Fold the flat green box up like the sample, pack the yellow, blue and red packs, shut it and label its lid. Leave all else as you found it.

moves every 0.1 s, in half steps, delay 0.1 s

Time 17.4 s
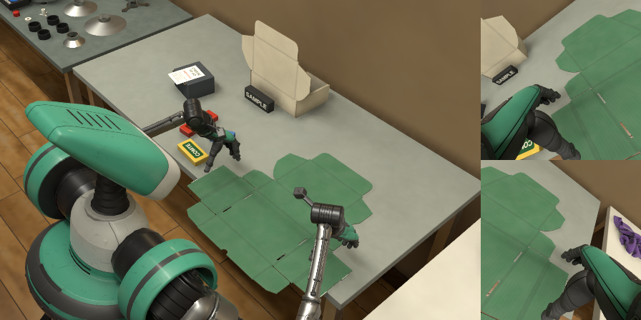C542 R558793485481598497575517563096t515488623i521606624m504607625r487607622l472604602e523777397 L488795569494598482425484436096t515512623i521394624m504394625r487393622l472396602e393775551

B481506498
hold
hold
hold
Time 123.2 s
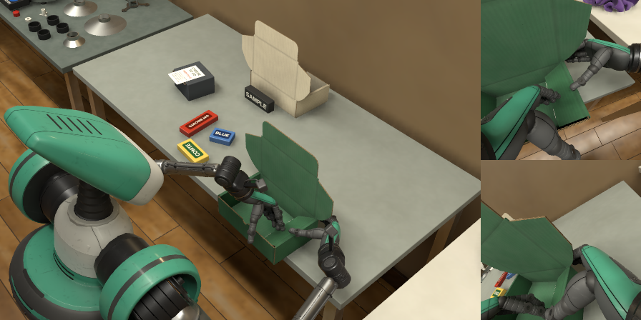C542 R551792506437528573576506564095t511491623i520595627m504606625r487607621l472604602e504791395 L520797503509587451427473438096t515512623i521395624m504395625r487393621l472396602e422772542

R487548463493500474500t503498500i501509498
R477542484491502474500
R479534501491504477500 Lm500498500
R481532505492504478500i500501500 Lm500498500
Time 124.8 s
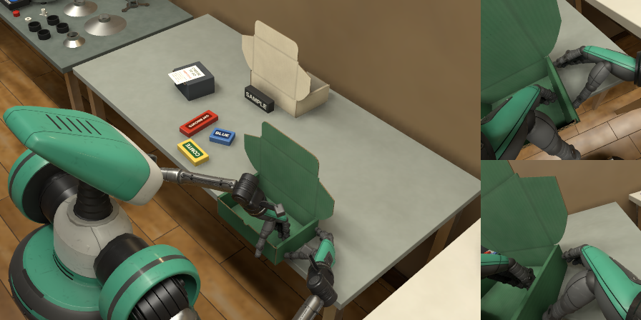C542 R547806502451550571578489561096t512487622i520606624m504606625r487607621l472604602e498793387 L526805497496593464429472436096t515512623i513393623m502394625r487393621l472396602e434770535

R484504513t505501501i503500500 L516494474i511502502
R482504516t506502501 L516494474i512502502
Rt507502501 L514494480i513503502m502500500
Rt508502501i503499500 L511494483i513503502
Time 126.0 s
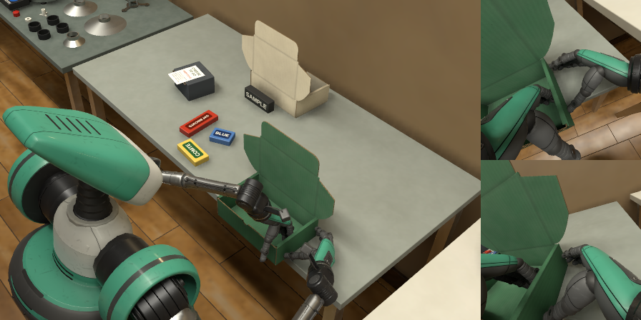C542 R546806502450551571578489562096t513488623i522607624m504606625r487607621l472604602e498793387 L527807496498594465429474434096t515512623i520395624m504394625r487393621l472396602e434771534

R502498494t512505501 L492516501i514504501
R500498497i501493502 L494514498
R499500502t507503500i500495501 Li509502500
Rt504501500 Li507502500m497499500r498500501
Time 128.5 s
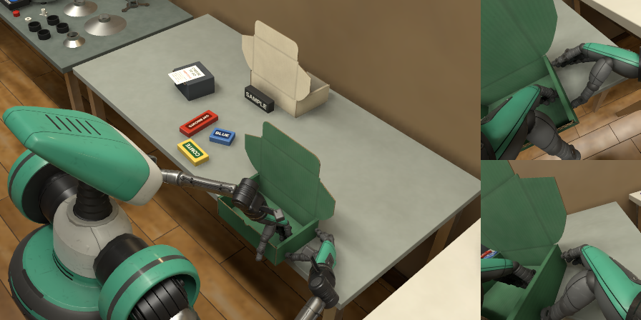C542 R547806500450550571578489562096t517490622i521605624m504606625r487607621l472604602e498793387 L526808497498594465427475437096t515512623i521393624m505393625r487393621l472396602e433771535

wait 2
Rt500501501
hold
Lm499500501
Rt500501500
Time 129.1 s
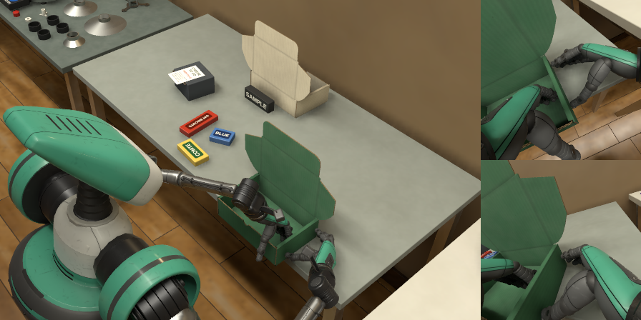C542 R547806500450550571578489562096t516490623i521605624m504606625r487607621l472604602e498793387 L526808497498594465426475437096t515512623i521394624m506394625r488393621l472396602e433771535

Lr500501501
R502502501t500501500 Lm498500501
hold
hold
hold
Lm498500500
hold
hold
Lm497500500
hold
hold
Lr500501500
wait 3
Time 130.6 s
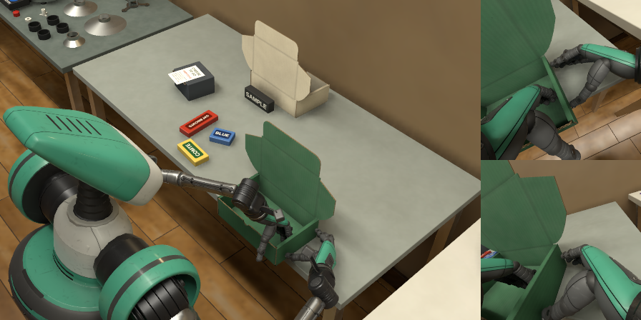C542 R547806501451550571578489562096t516491623i521605624m504606625r487607621l472604602e498793387 L526808497498594465426475437096t515512623i521394624m504393625r488393622l472396602e433771535

hold
hold
hold
Lm498501501
hold
hold
hold
Lm499501501
hold
Lr501501501
hold
Rt501501500
hold
hold
hold
hold
Lr500501500
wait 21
Lr501500500
Lr500500499
Lr500500499
Lm499500501r499500500
Lr500500501
R502500501
R512490502502498507500
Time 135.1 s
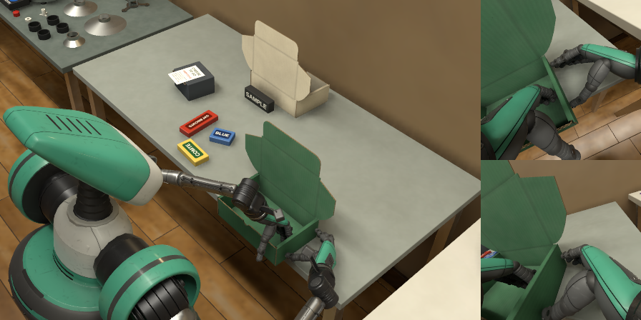C542 R547806501451550571578489562096t516491622i521605624m504606625r487607621l472604602e498793387 L526808497498594465426475438096t515512623i521394624m504393625r487393622l472396602e433771535

R523474504507496514500
R530466504510496516500t499498501
R533466504510494519500t499497501
R534466515512496520500t499497500
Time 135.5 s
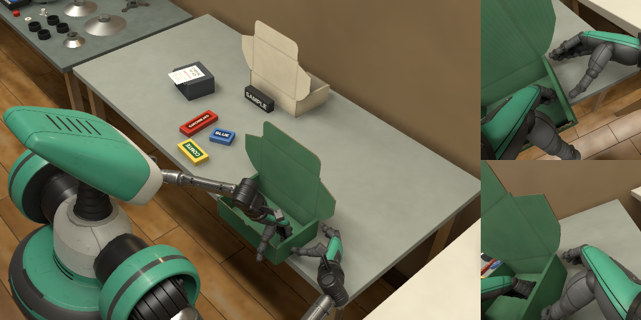C542 R551800501444541572577493564096t516490623i521605624m504606625r487607621l472604602e501792390 L526807497498594465426475437096t515512623i521394624m504393625r488393622l472396602e433771535

R534468528515498523500
R535470537518500525500
R533470538519500524500
R508480543513500516500
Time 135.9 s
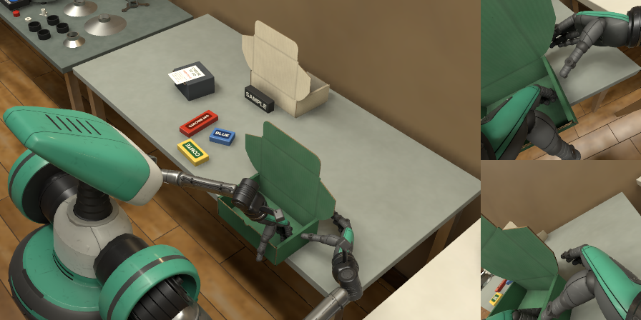C542 R559791508436519575576499565096t515488623i521605624m504606625r487607621l472604602e506790404 L526808497498594465426475437096t515512623i521394624m504394625r488393622l472396602e433771535

R477494549
R459500552 Lm499500500
R456502549e490506509
R472520534
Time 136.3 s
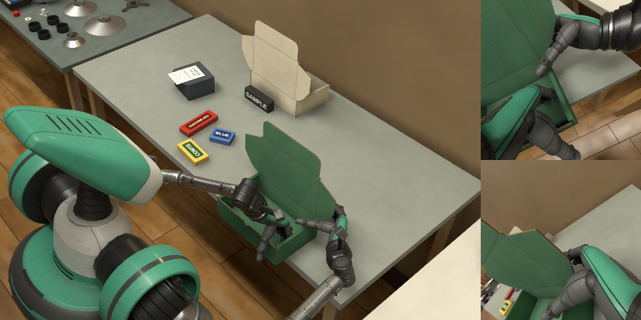C542 R552790519436515575576500565096t515488623i521605624m504606625r487607621l472604602e504791408 L526808497498594465426475437096t515512623i521394624m504393625r488393622l472396602e433771535

R490542512
R499544502
R501532498
R501528498t497499500
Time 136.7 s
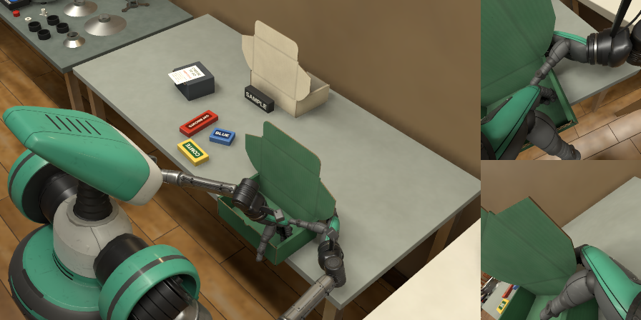C542 R551797521436515575576500565096t521488623i521605624m504606625r487607621l472604602e503792410 L526808497498594465426475437096t515512623i521394624m504393625r488393622l472396602e433771535

R500532500t493500500 Lr499501500
R500530500t488499500
Rt487497499 Lm498502501
Rt484497499
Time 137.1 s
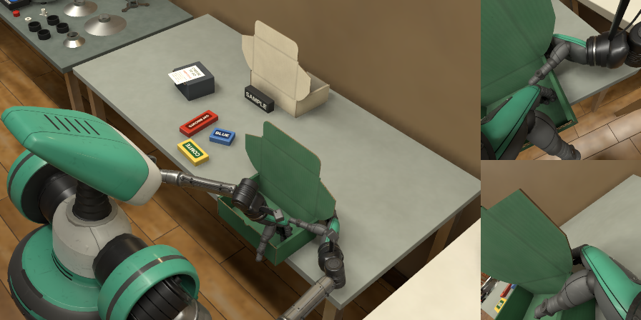C542 R551798521436516575576501565096t528489623i521605624m504606625r487607621l472604602e503792411 L526808497498594465426475438096t515512623i521394624m504393625r488392621l472396602e433771535

Rt482497499
Rt480498499
Rt478498498 Lr500502501
R498522499t477500499
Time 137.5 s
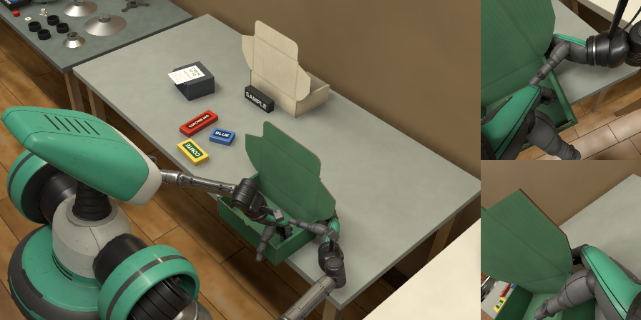C542 R551798521436517575576501565096t526488623i521605624m504606625r487607621l472604602e503792411 L526808497498594465426475438096t515512623i521394624m504393625r487392621l472396602e433771535

Rt475499498 Lm499503502
Rt475500497
Rt472501497
Rt473499496
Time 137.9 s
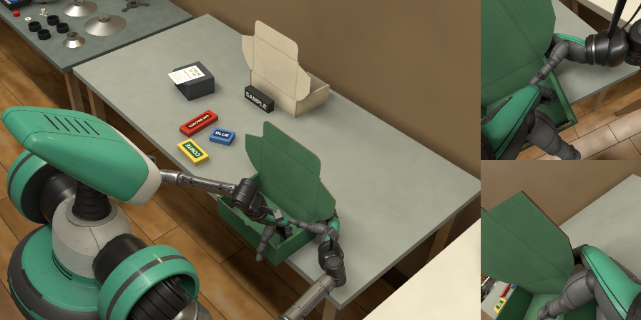C542 R551798521436517575576502565096t520488623i521605624m504606625r487607621l472604602e503792411 L526807497498594465426475438096t515512623i521394624m504393625r488393622l472396602e433771535

hold
Rt475501496 Lm498504501
Lr500499500
Rt475501496
hold
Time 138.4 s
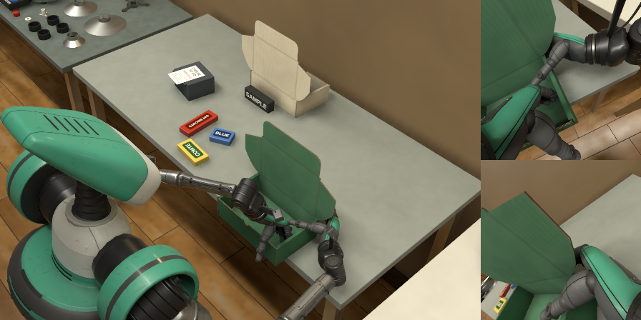C542 R551797521436517575576502564096t517487623i521605624m504606625r487607621l472604602e503792410 L526807497498594465426475438096t515512623i521394624m504392625r487394622l472396602e433771535

Rt478500496 Lm498505501
Lr500499499
hold
Lm498505501
Rt478501496 Lm499505501r500499500
Lr500499500
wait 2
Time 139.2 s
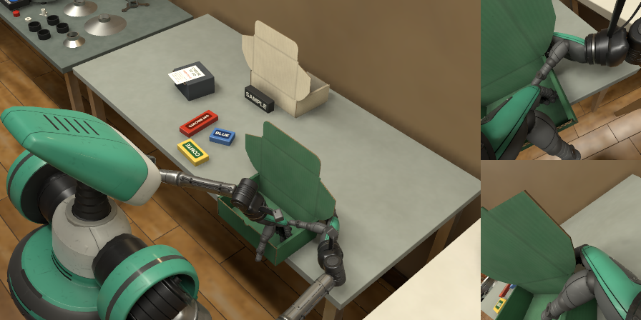C542 R551797521436517575576502564096t515488623i521605624m504606625r487607621l472604602e503792410 L526808497498594465426475438096t515512623i521394624m503395625r488393621l472396602e433771535

Rt481500497 Lr499499500
Rt483499497 Lm500502501
Rt483499497
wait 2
Rt482500498 Lm500501501
Lr498499500
Rt482499498
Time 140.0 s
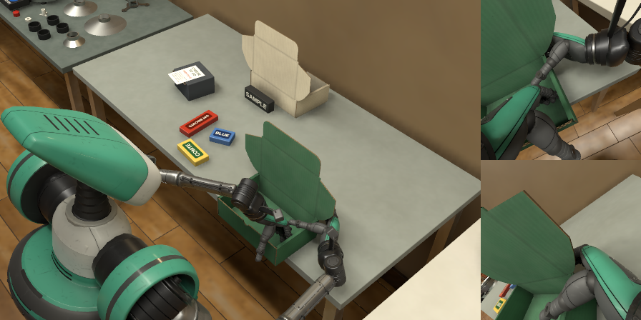C542 R551798521436517575576502565096t521487623i521605624m504606625r487607621l472604602e503792410 L526808497498594465426475438096t515512623i521394624m503395625r488393621l472396602e433771535

Lm500500501
hold
Rt479501498 Lm501500501
Rt480501498
hold
Lm501499501
hold
Rt478500498
R500514497 Lm501498501r499500501
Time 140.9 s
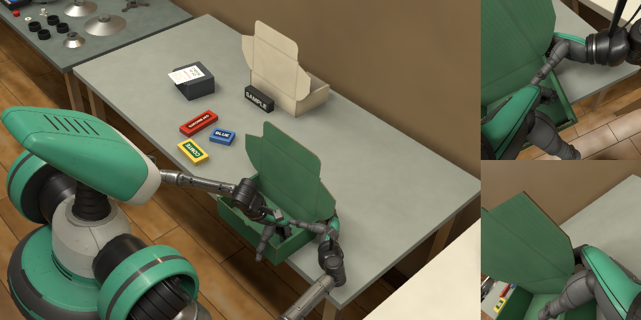C542 R551797521436517575576502565096t520487623i521605624m504606625r487607621l472604602e503792410 L526807497498594465426475437096t515512623i521394624m504395626r487393621l472396602e433771535

R499488494
R503466490t480500497
R513454485 Lm501497500r499500500
R518458478504500498500t500499500 L496508499
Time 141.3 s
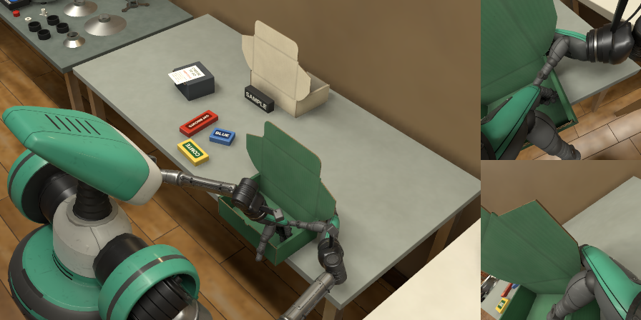C542 R551792520436517575576501565096t500488621i521605624m504606625r487607621l472604602e504791408 L526807497498594465426475437096t515512623i521394624m504396626r487394622l472396602e433771535

R521478471500500497500t513499502 L492492501m501495499r499499499
R529494459495500496500t515500503 L486472507497500500500
R540498442491500495500t512500502 L480450515501500496500m500499499r501500500
R539494431485500493500 L471442523506500489500m499502499r501500500
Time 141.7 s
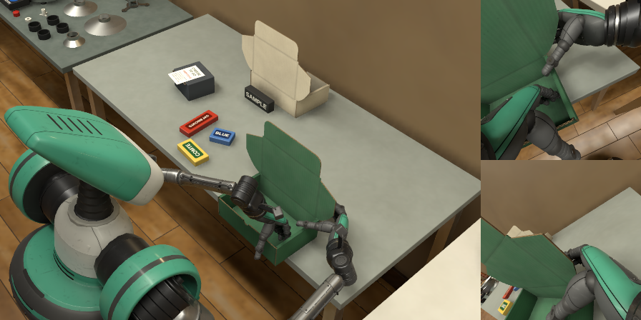C542 R557788512437520575576501565096t512488623i521605624m504606625r487607621l472604602e507789402 L524803498498593465426475437096t515512623i521394624m505391626r486393622l472396602e431770538

R533492426483500489500 L469444534508500481500m499502500
R519490430482498485500 L467454546510500475500
R499486439480496483500 L462470552513500472500
R475480448477496481500 L460486555513500469500e411502541
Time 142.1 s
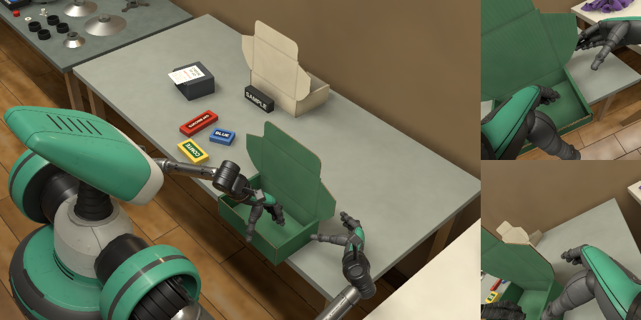C542 R562787497439535571576502565096t515488623i521605624m504606625r487607621l472604602e511784390 L518792506513595472424491436096t515512623i521394624m504393625r487393622l472396602e419769546

R455476457475494477500 L457502555513500466500e397502536
R442476467478494474500e502468432 L452512554513500466500
R438480477479496472500 L451516556513502466500
R438486490482498472500 L454520553513502469500
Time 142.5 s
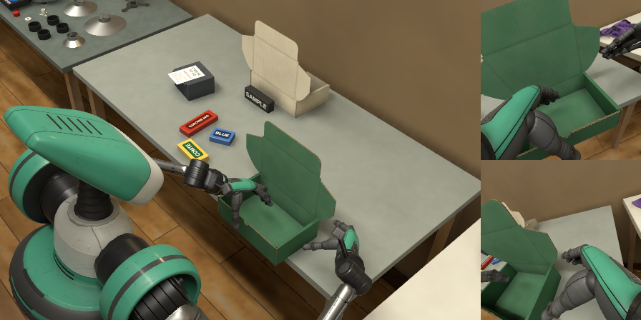C542 R552783488446558561574500567096t515488623i521605624m504606625r487607621l472604602e511778376 L509792518537591482425517437096t515512623i521394624m504393625r487393622l472396602e395769552

R439490504486502470500 L460524548512502473500
R441498518490504468500 L470524540508500478500
R442504532494504466500 L480522530506500484500
R441506542498506465500 L489518517502500491500
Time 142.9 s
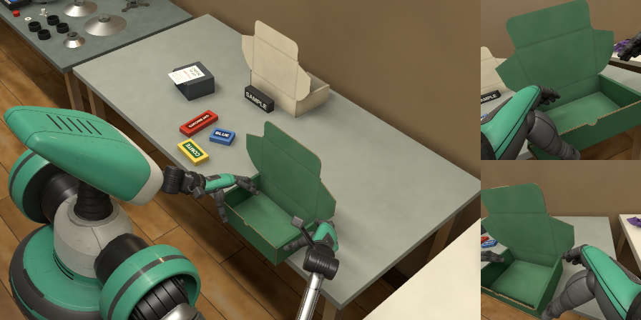C542 R540782489463575555575489565096t515488623i521605624m504606625r487607621l472604602e510776371 L501796528553584488429536440096t515512623i521394624m504393625r487393622l472396602e378768552

R442506545500508466500
R443512544500508466500
R450520539498506467500
R456530531499506473500
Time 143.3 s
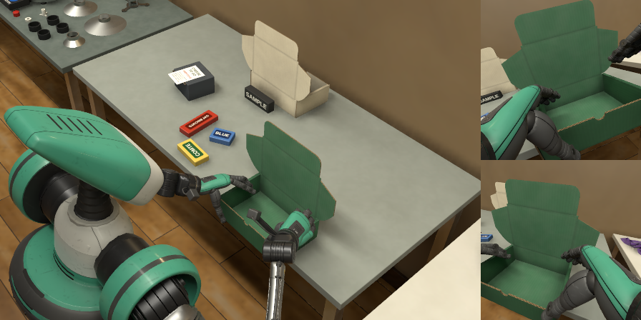C542 R528784499486582556573470561096t515488623i521605624m504606625r487607621l472604602e505785378 L501798530555583488430538440096t515512623i521394624m504393625r487393622l472396602e377768551

R468542523500504482500
R480550515500502487500
R492550506 L500500500
R502536504 L505500504
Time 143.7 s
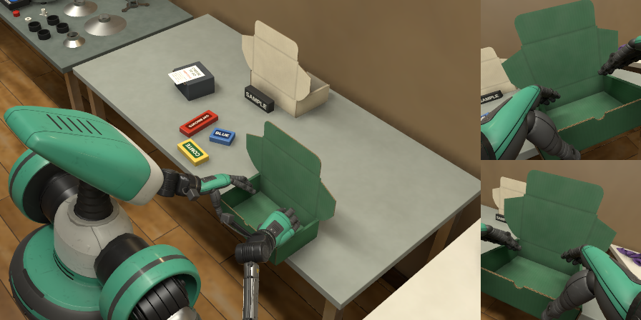C542 R523794503498583556570461559096t515488623i521605624m504606625r487607621l472604602e498791380 L501798530555583488430538440096t515512623i521394624m504393625r487393622l472396602e377768551

R515516510 L514500512
R526504522 L526500522
R540500533 L540500533
R549500541 L549500541e538496508
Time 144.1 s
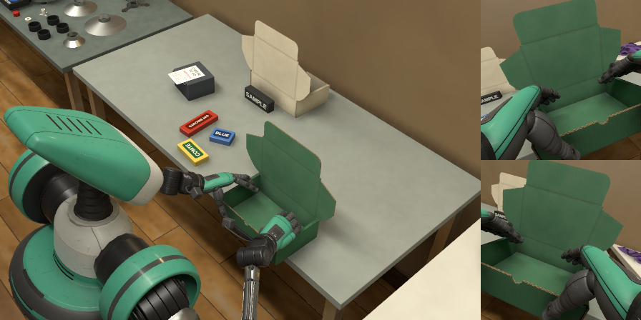C542 R527797507498583556570461559096t515488623i521605624m504606625r487607621l472604602e500791385 L505798533555583488430538440096t515512623i521394624m504393625r487393622l472396602e381769552

R554500545 L554500545501500498500
R558500546 L557500547
R557500547 L558498549
R557498547 L558498549500500500500
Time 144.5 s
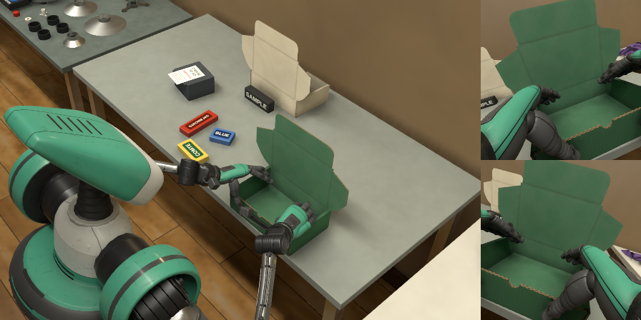C542 R539797517498583556570461560096t515488623i521605624m504606625r487607621l472604602e506790396 L517798543555583489430539440096t515512623i521394624m504393625r487393622l472396602e391769553

R557498547 L557500547
R555500546500502497500 L555500546e550488503
R554500542 L551500542
R546498536500502500500 L543498539
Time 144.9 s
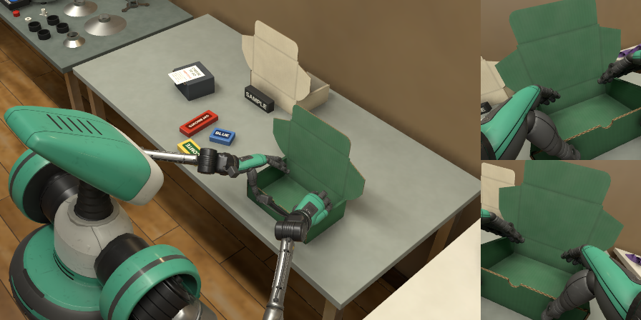C542 R551797527499583556570461559096t515488623i521605624m504606625r487607621l472604602e511786407 L529798554555583488429538440096t515512623i521394624m504393625r487393622l472396602e402766553

R532498527 L532498527
R515494513 L517492514501500498500
R494484495 L495482496
R478468482e504498480 L477470484
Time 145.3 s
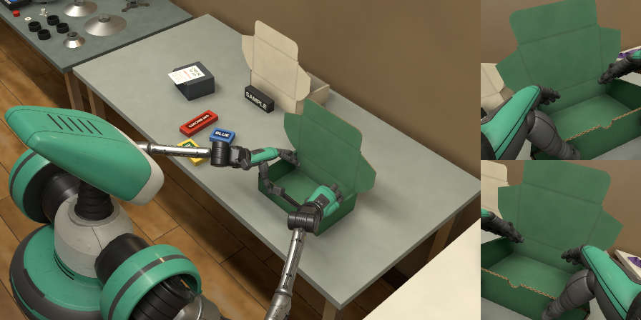C542 R557796532499583556571461559096t515488623i521605624m504606625r487607621l472604602e512785411 L535797558555583488429539441096t515512623i521394624m504393625r487393622l472396602e406765553

R469456474 L468458473
R469454474 L469454474
R475460480 L475458480
R486470486 L485470487
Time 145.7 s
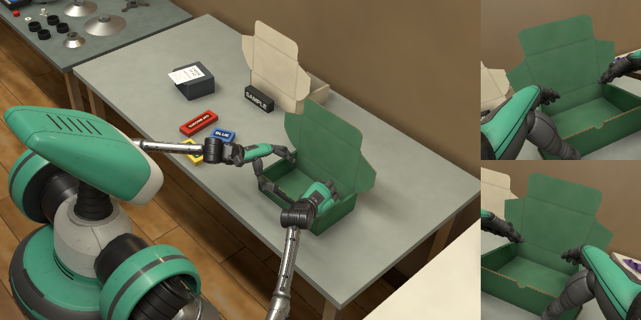C542 R551787527499583556571461559096t515488623i521605624m504606625r487607621l472604602e513784407 L529788554556582489430539440096t515512623i521394624m504393625r487393622l472396602e400763555

R494484495 L492486494
hold
hold
hold
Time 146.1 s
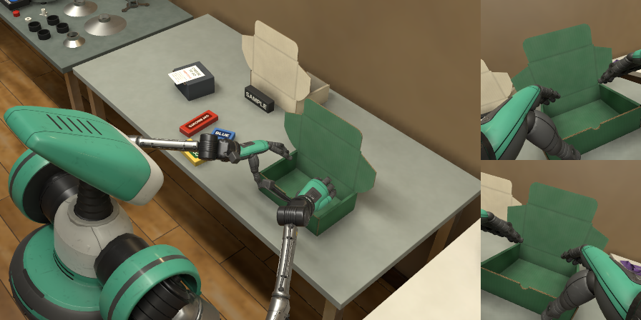C542 R549784526499583556571461559096t515488623i521605624m504606625r487607621l472604602e513784406 L527786552555582489430539440096t515512623i521394624m504393625r487393622l472396602e399762556

hold
hold
R497498497
R497496497
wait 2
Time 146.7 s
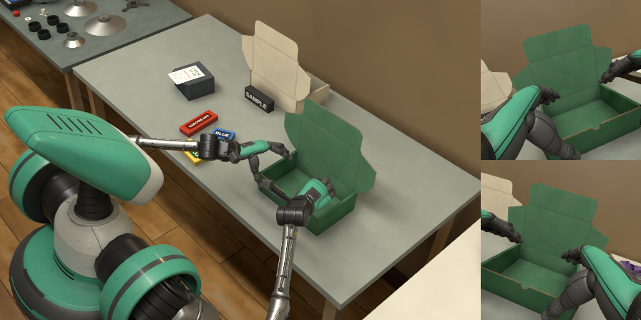C542 R549784525499583556571461559096t515488623i521605624m504606625r487607621l472604602e513784406 L527786552555582489430539441096t515512623i521394624m504393625r487393622l472396602e399762556

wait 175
L497500503500500503500t500498501i500502501m500501500r500501500
L487500510501500506500t500493502i500508502m500505500r500505500l500503502
L472500521502500507500i500508501e477478512
L456500534504500511500i500504500m500505500r500504500
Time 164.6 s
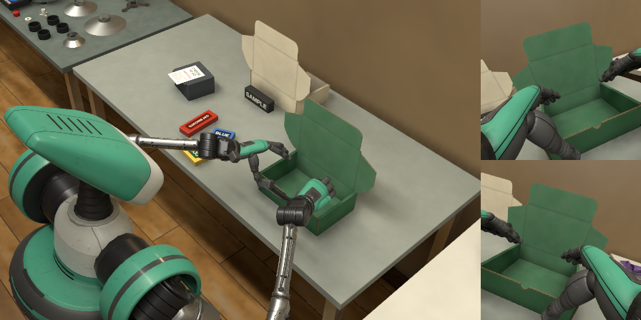C542 R549784525499583556571461559096t515488623i521605624m504606625r487607621l472604602e513784406 L526786554553584489429537441095t516508624i521400626m504396625r487396622l472397603e397760557

L443502546503500515500m500505500r500504500l500503502
L434502552502500520500
L430502556503500521500m500502500l500502501
L427502559503500521500
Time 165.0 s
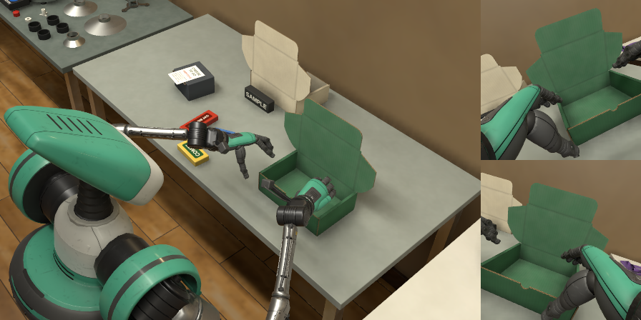C542 R549784525499583556571461559096t515488623i521605624m504606625r487607621l472604602e513784406 L512786564543590491425530441087t516505625i520405627m504402625r488401622l472400605e387753560

L426504558503498521500
L427502556503498521500t500498500i501492498m500501500e456464503
L429502558503500521500t500490501i500496499m500503500
L427504559503500521500t499500500i500497499m501500500
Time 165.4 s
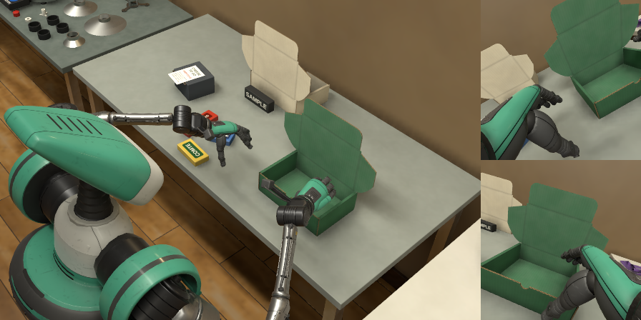C542 R549784525499583556571461559096t515488623i521605624m504606625r487607621l472604602e513784406 L496787577528596494422520441087t516504625i521402627m504402625r488401622l472401605e377746560

L427504556503500521500i500500499m500499500
L427502559503498521500i500501499
L429502558505498519500
L432504553505500519500
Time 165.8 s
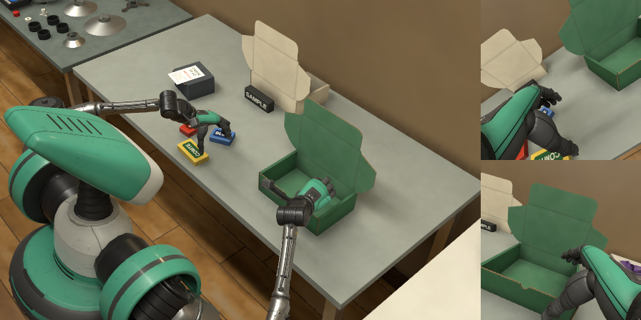C542 R549784525499583556571461559096t515488623i521605624m504606625r487607621l472604602e513784406 L479788590513599497420509441087t515504625i521402625m504402625r488401622l472401605e369742559

L439504548503500518500
L452502538503500515500
L467502527502500510500
L483502514
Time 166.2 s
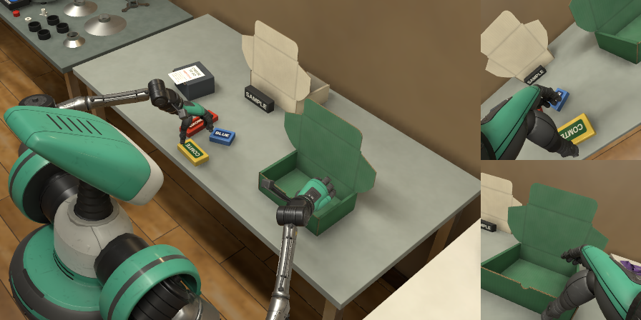C542 R549784525499583556571461559096t515488623i521605624m504606625r487607621l472604602e513784406 L467789599501600499419501441087t515504625i521402625m504402625r488401622l472401605e366740558

L493500505500498503500
hold
hold
hold
